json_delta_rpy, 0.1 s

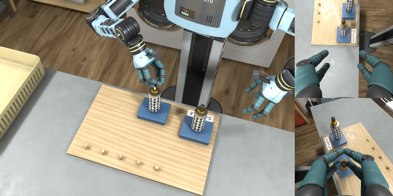R 451 -17 228, 18 63 -76, 96 -27 0, 0, tips 19 -6 130, 19 7 130, -19 15 131, -19 -14 131. L 428 316 275, 7 -40 -91, -99 -17 0, 72, tips 19 44 131, 19 -44 131, -19 -44 131, -19 44 131. Camera 1116 266 1111, -53 -26 -81, -44 90 0

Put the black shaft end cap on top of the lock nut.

{"right": {"position": {"x": -0.2, "y": -0.3, "z": -0.5}}}
